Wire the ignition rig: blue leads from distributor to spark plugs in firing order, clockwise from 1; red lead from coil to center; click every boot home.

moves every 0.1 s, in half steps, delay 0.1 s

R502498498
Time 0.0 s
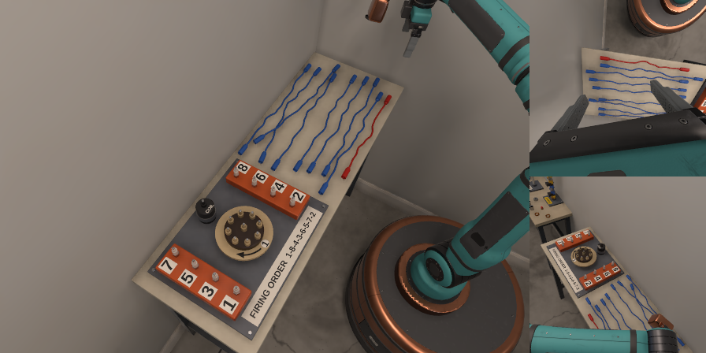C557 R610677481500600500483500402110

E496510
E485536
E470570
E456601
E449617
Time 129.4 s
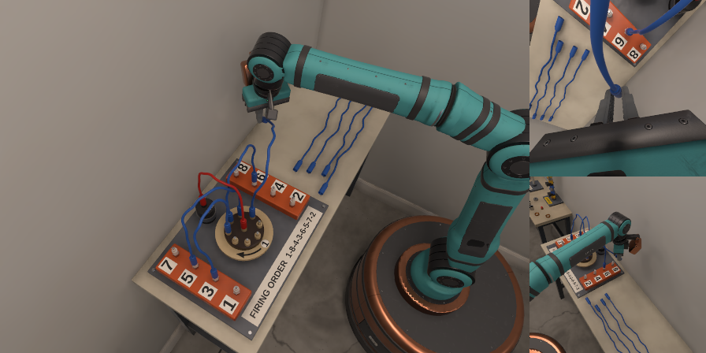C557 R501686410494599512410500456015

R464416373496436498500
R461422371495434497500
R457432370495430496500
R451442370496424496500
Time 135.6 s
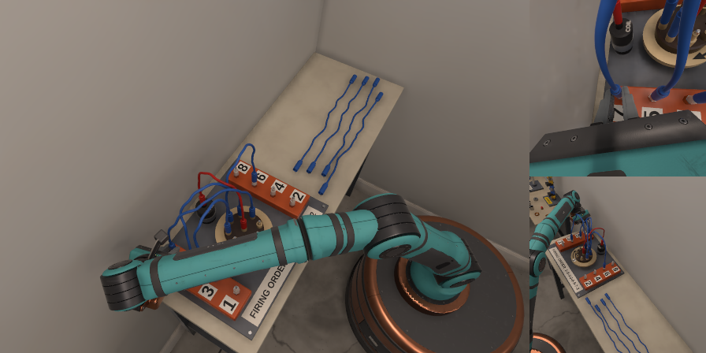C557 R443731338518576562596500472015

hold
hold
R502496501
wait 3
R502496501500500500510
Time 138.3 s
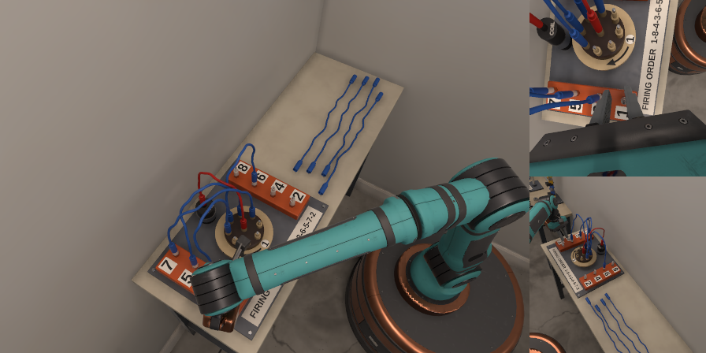C557 R490721321508593537598500478024

R574502590463506508500
R575502602460508511500
R571504615456510513500
R568506623454510514500
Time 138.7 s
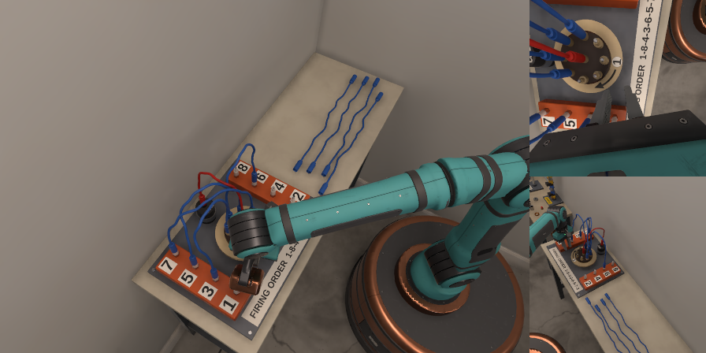C557 R503722337504599515597500475024

R559506627454510513500
R552506624456512515500
R545506620458512515500
R544506618461512515500
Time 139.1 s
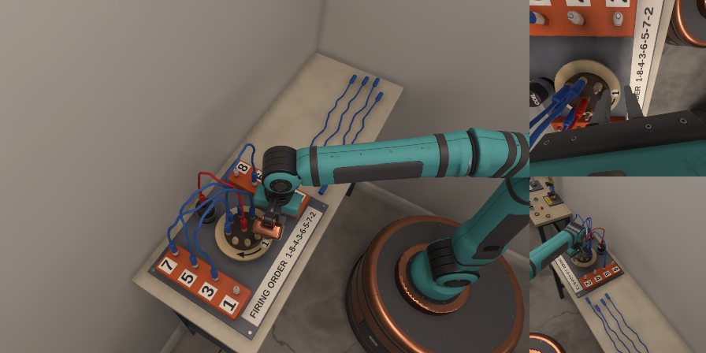C557 R513724359496599487595500468024

R540506617461512516500
R540504615461512514500
R538504616461512515500
R539504618461510516500
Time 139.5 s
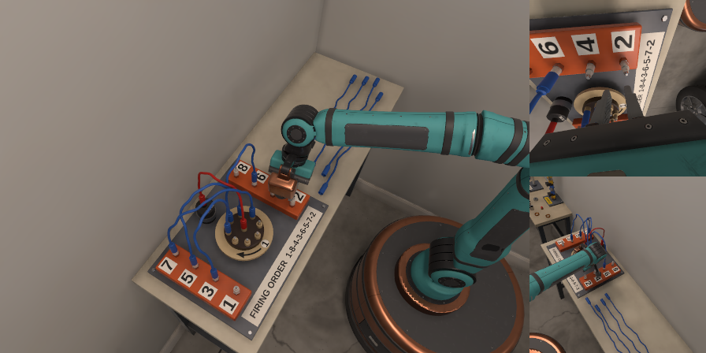C557 R520725382484591461592500461024

R539506621462512518500
R539506623461512520500
R539518621461512520500
R537534616463512520500
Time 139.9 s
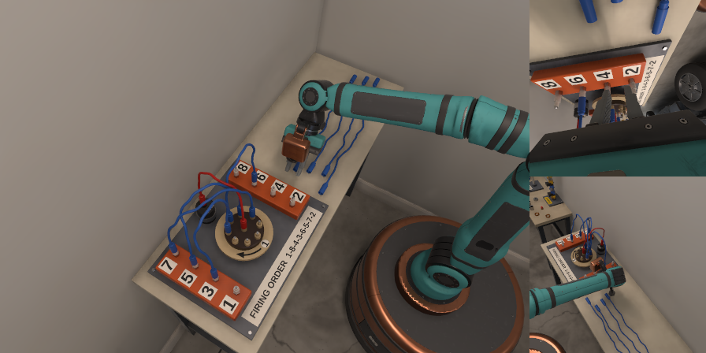C557 R526726400472578444589500455024

R529548591472510515500
R520552558482506509500
R510546526491502505500
R505534509
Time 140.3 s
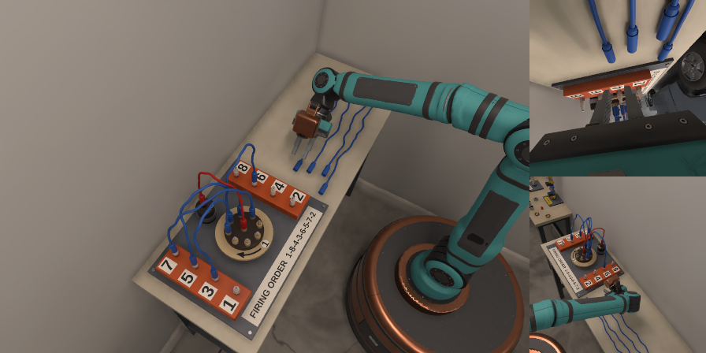C557 R531734416462565434587500450024

hold
R502506499
R501500497
hold
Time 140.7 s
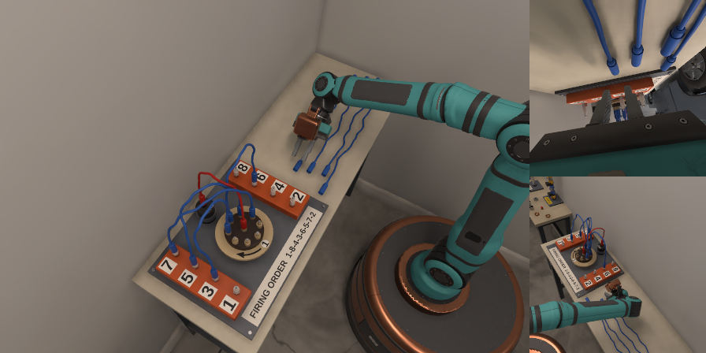C557 R531738417462564433587500450024

hold
hold
hold
R502498496
R501498495
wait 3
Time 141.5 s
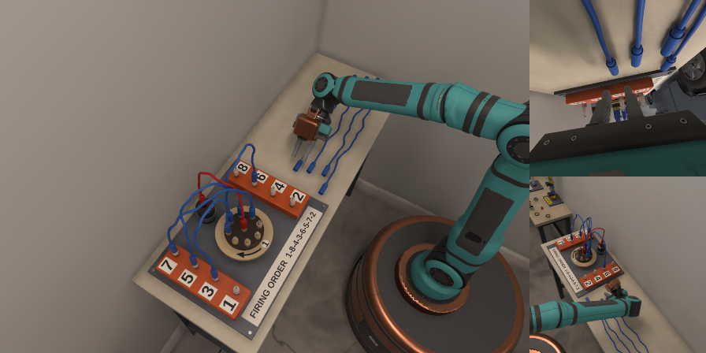C557 R531738416462564434587500450024

R501518497
R501538497
R501554497
R501550497
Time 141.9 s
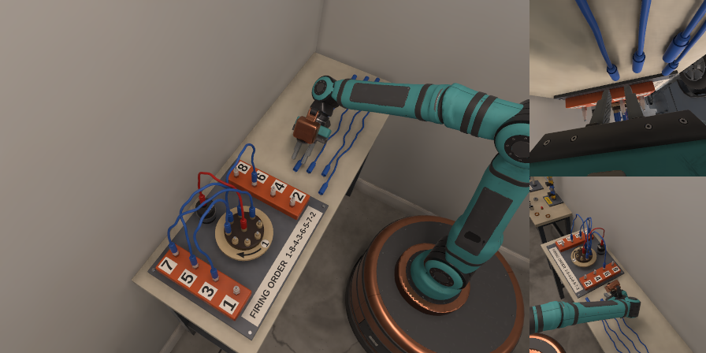C557 R531744416462564433587500450024

R503536498
R502522499
R502510499
R501504497502500499496
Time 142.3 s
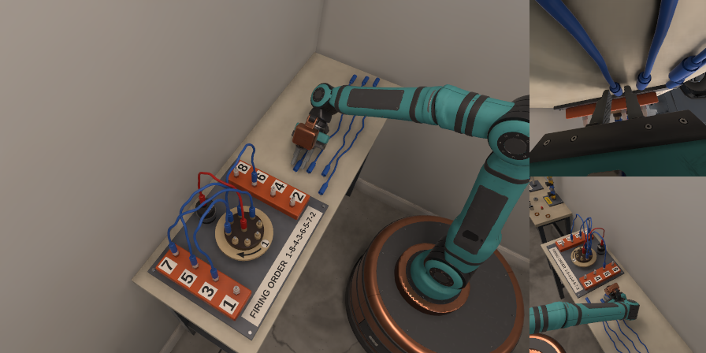C557 R531749416462564433587500450024

hold
hold
hold
R502496499500500500480
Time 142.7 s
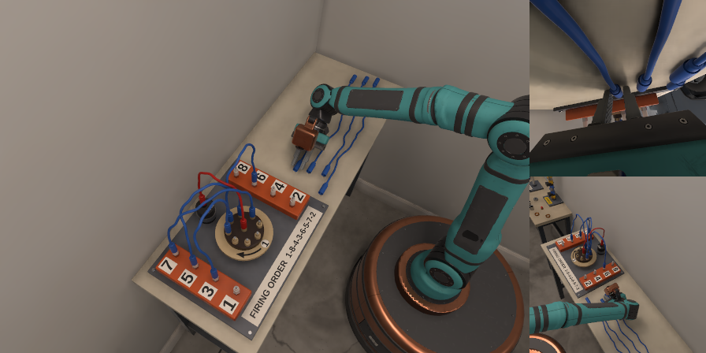C557 R531749416462565434587500450020

hold
hold
hold
R499470494503498498500
R496442484509496495500
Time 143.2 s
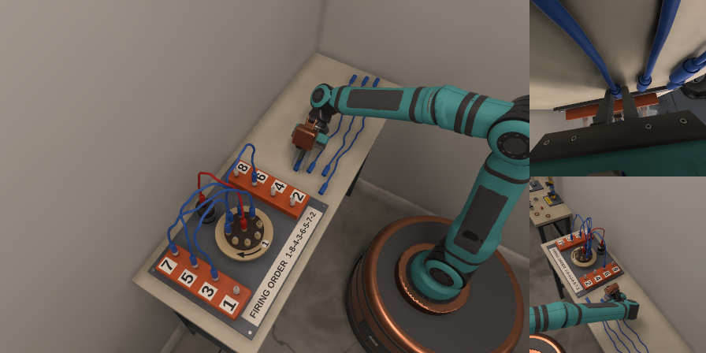C557 R531749416463565434587500450016

R486416460525486488500
R479412434540476482500
R470422414554468478500
R466438407558466478500
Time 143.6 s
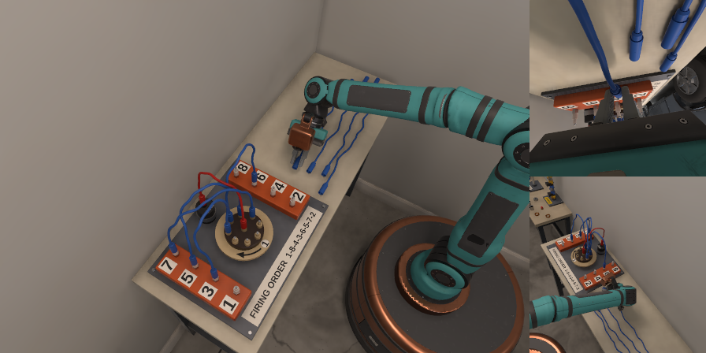C557 R527733405480583448593500464016

R467452407561464481500
R467458408560464485500
R467462410561464488500
R465466412559464490500
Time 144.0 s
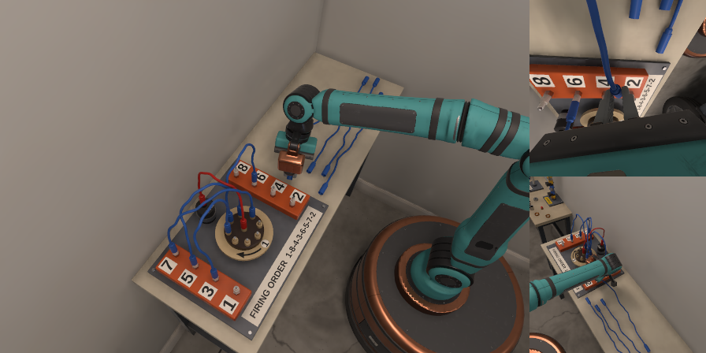C557 R521727391495597476598500482016

R466468411560464495500
R463470410558462499500
R460470404558460502500
R455474400558456505500
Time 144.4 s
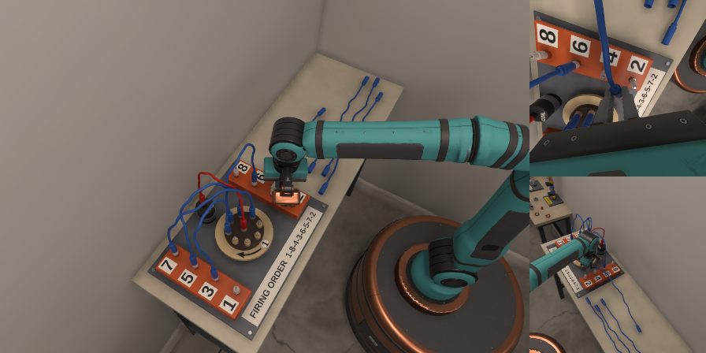C557 R515722375499599511600500505016

R446478393558452509500
R439482386555446515500
R435486377547442518500
R437490372542440520500
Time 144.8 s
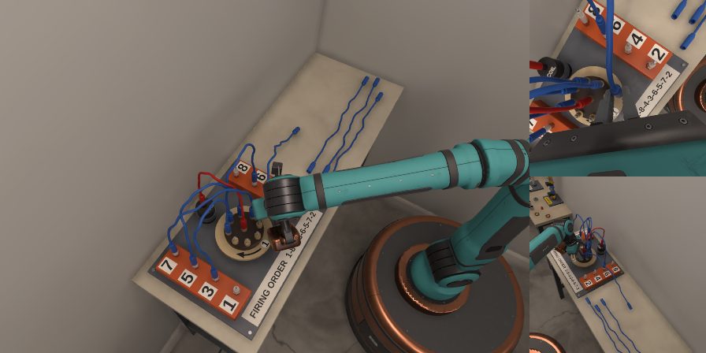C557 R504719355484590541593500536016

R444494380535446520500
R448496398527452518500
R444498445518466513500
R440500495509476509500
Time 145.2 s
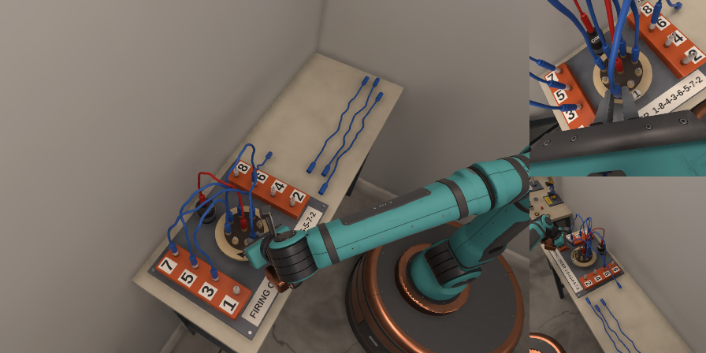C557 R494718337462578549579500562016

R443506534
R452512548
R469516539502500501500
R485516524
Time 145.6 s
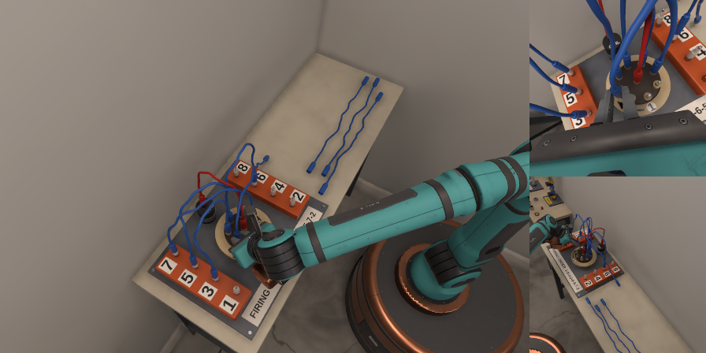C557 R485721343458577548575500566016

R496510510
hold
hold
hold
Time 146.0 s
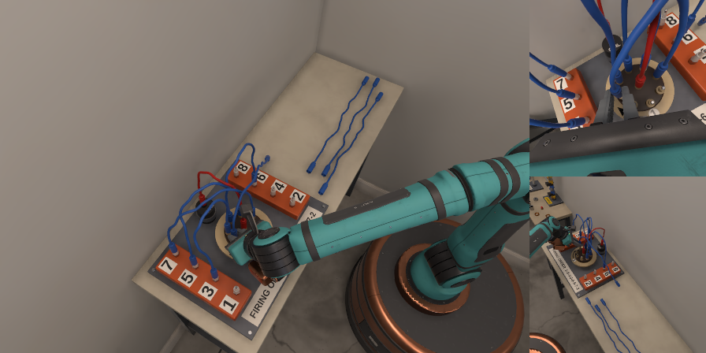C557 R484722344458577548576500565016

hold
hold
R503496503
R503496505
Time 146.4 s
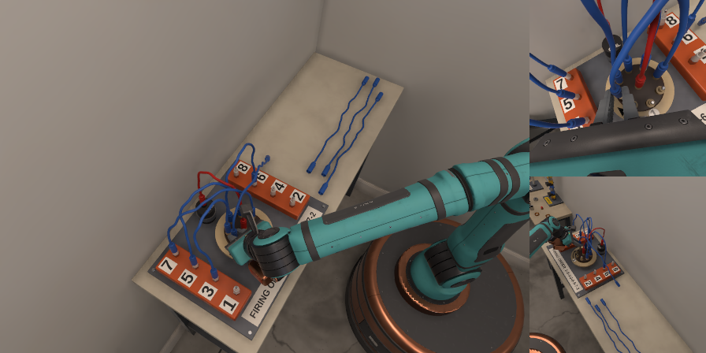C557 R484722344458577548576500565016

hold
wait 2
R502498501
R502502501
R502508501
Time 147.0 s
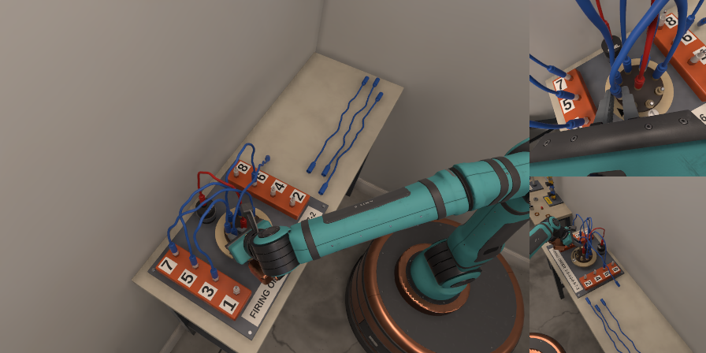C557 R484722344458577548576500565016

R502510501
R502512501
R503510500501500498500
R504510501
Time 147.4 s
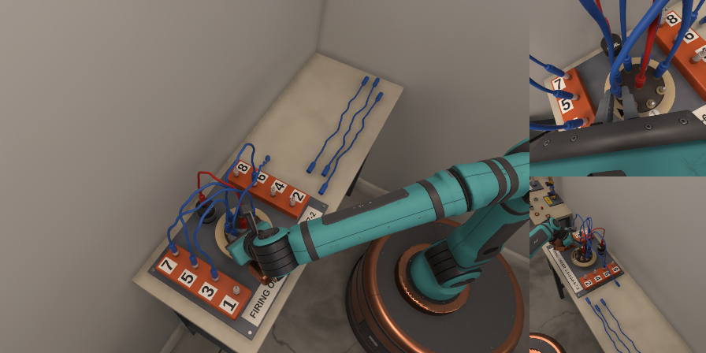C557 R484724344458577548576500565016

R504510501
R503510503
R502510501
R502512501
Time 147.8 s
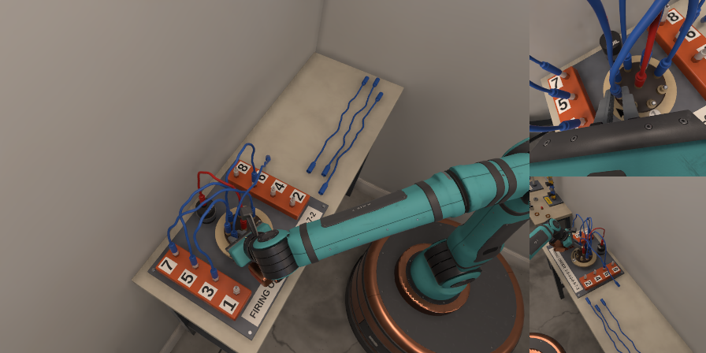C557 R484727344458576549576500566016

R500514503
R500514503
R500516503
R499520504
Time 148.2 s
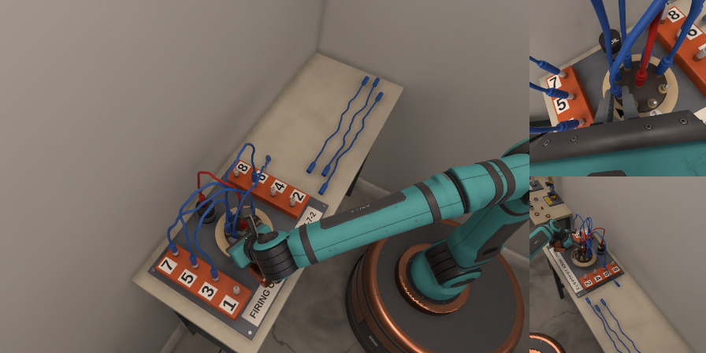C557 R484728344458576549576500565016

R499520504
R499522504
hold
R499524504
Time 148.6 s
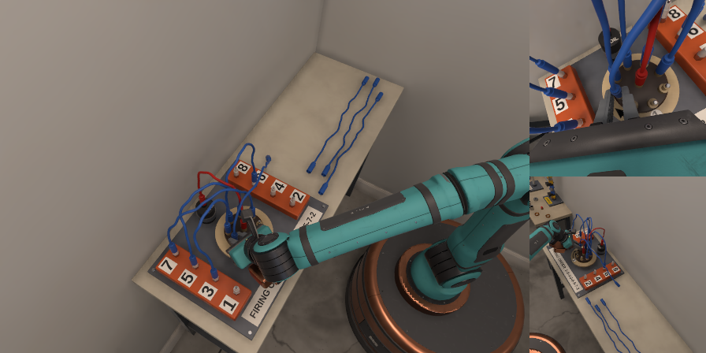C557 R484728344457575550576500565016

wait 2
R500510503
R502500501
R503496500
R503492500
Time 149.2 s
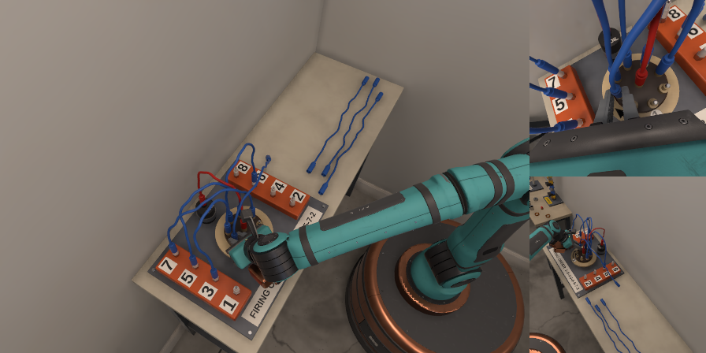C557 R484728344458576549576499565016

hold
hold
R504496501
hold
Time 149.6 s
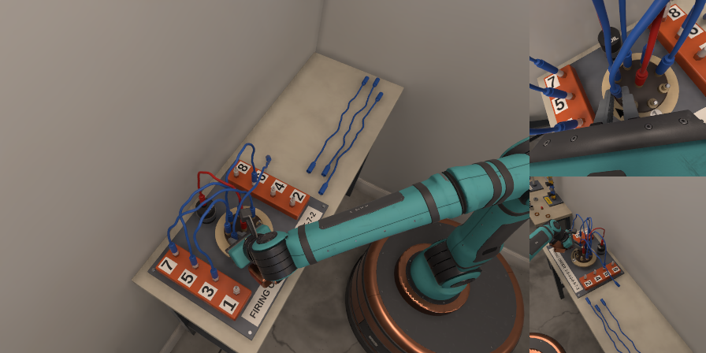C557 R484728344458577549576499565016

hold
hold
R503496500500500500510
R503496500500500500508
hold
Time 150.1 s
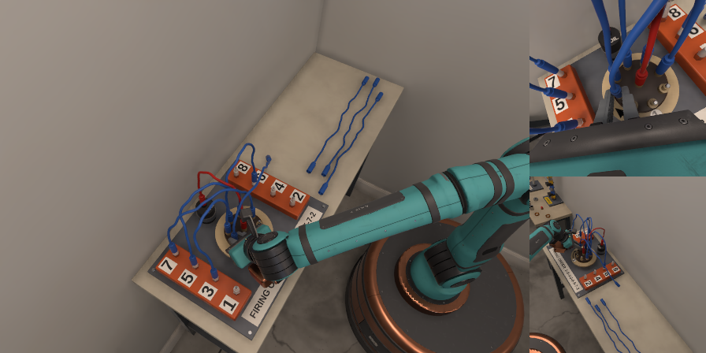C557 R484728344458576549576500565026

hold
R503498500
R513482488
R528462471
R543448463497504500500
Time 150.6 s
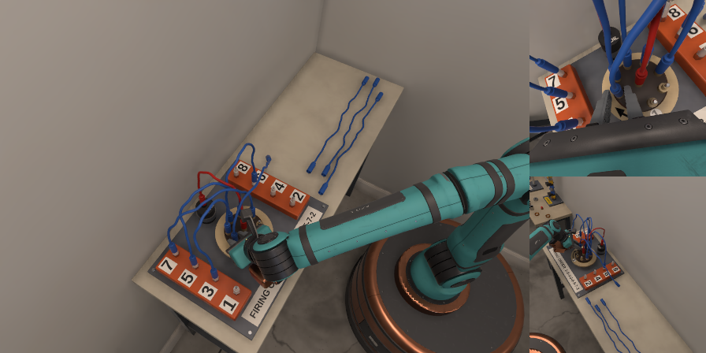C557 R485727343458577549576500566024

R550448467496510499500
R556460490488532492500
R563474518480556486500
R571486549468580483500
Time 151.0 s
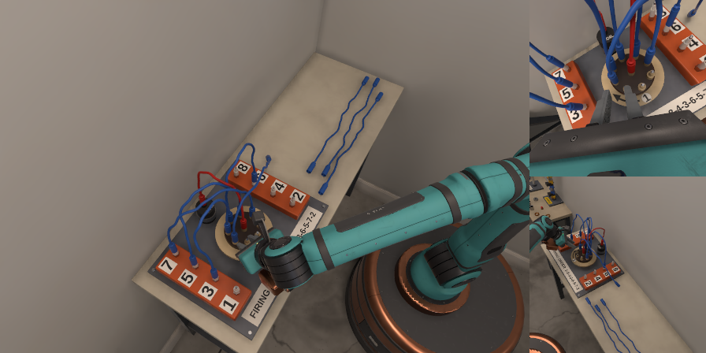C557 R494719338465579550582500557024

R575494568460596484500
R578498578456604491500
R577498579455606497500
R577496578455606504500
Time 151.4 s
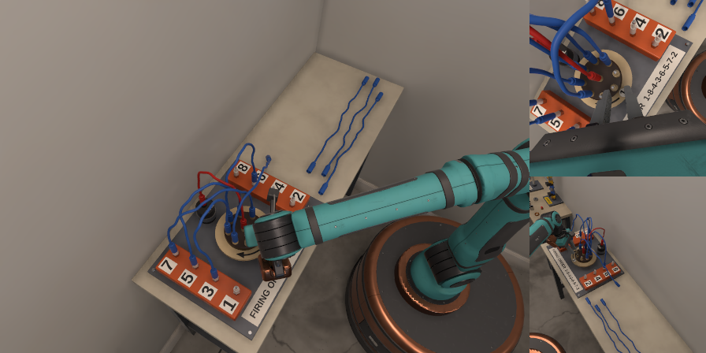C557 R506718349497592540600501505024

R575494578456606509500
R571494580460606516500
R563496583465606521500
R554498587473606525500
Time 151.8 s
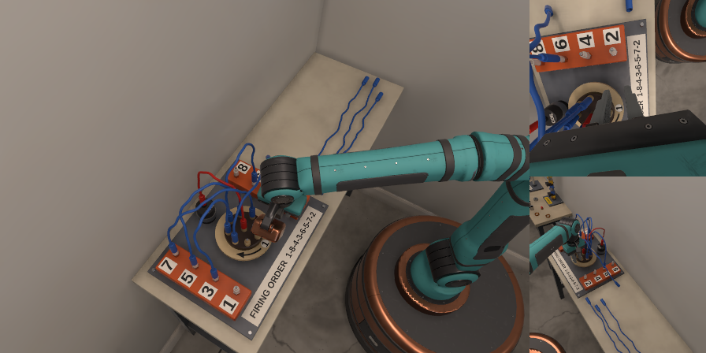C557 R518718363508599512582500443024

R545498590480608526500
R534502594489610525500
R523504599492612524500
R512506602498612521500
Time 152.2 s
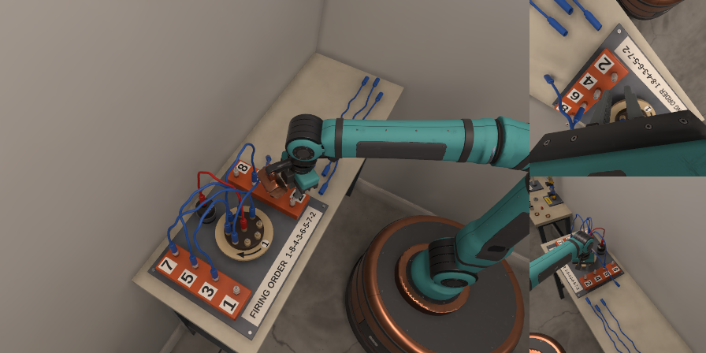C557 R526718381493600498522500402024

R503506607502612517500
R493506610505612512500
R486506611505612509500
R478506613506612505500
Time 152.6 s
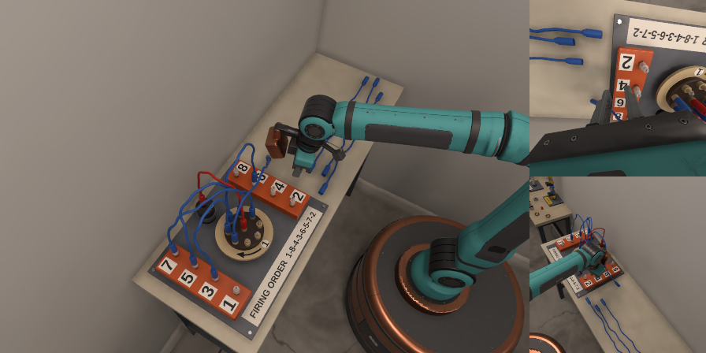C557 R526720397486599505463499407024

R472502613505612502500
R463502615502610499500
R456502613500608497500
R452512607497604498500
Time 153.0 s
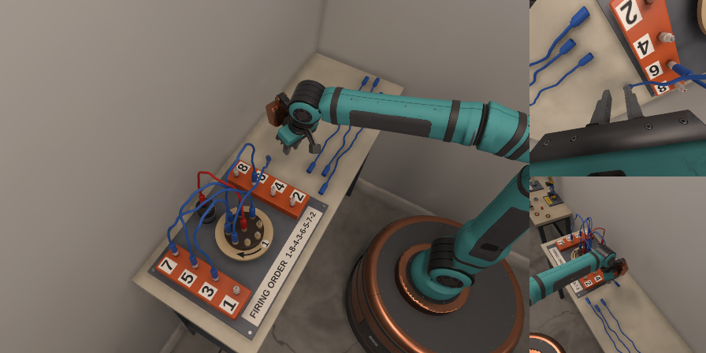C557 R520721420493599514409499459024

R451522597495598498500
R459536567496580499500
R469544537498558498500
R482542506500532498500
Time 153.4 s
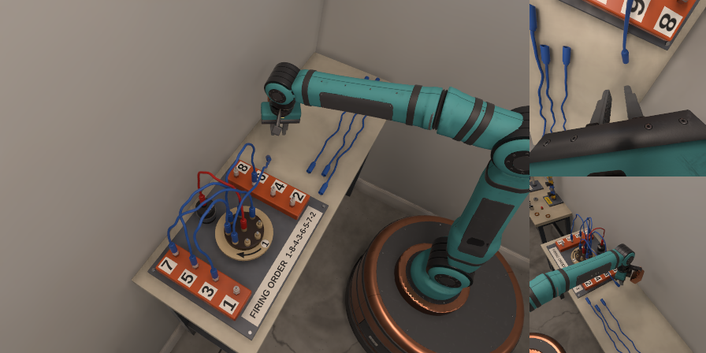C557 R513725433500599512400500505024

R492532495500514500500
R497518492
hold
R499500496500500500500
